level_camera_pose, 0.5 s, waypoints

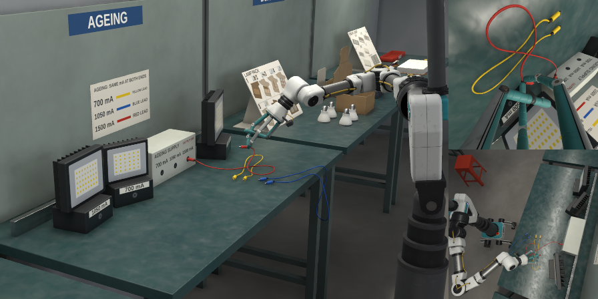R 107 736 2384, -62 77 -11, -76 -63 -13, 34, tips 0 53 154, 8 2 199, -8 3 199. Base. Camera 811, 0 30 95, 100 -1 0
R527684846438577489424437487034t500500500i500500500m500500500 B500500500

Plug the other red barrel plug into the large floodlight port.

R527691869438578509423437511045t500500501i475496490m525496490
